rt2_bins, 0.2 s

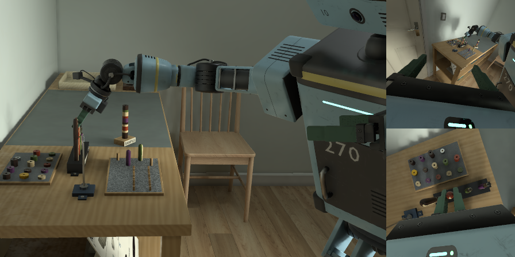R 390 -830 138, 42 -31 -85, -59 -81 0, 14. L 405 110 393, 21 -95 -23, -98 -21 -5, 110. Base. Camera 1001 497 587, -61 -74 -30, -78 62 6

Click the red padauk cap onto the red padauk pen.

0 128 128 119 128 128 128 254 128 128 128 128 128 128 0 128 128 128
